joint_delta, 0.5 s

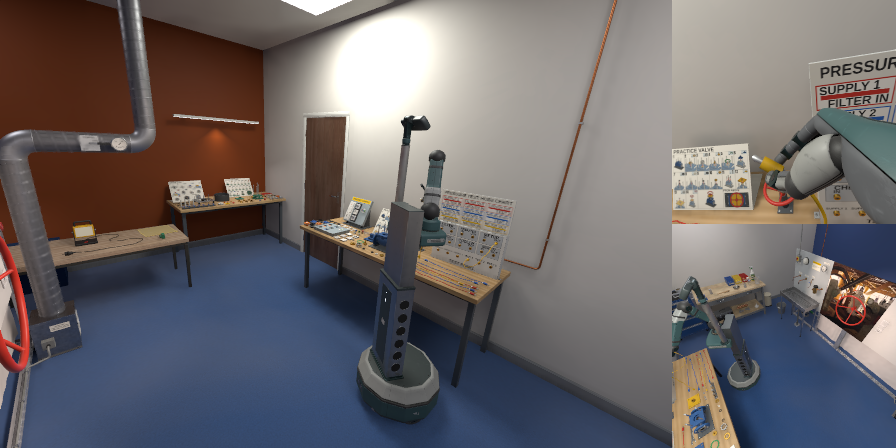R joints -59 20 120 -21 62, 344 544 1287, -16 76 -63, 97 25 5, 4, tips 15 33 124, 16 58 126, 7 45 63. Torso joints 855. Base. Camera -883 -1442 1711, 24 93 -28, 97 -23 5

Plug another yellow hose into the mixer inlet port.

R501500500500499496t501510497i502490497m500500500 B500500500
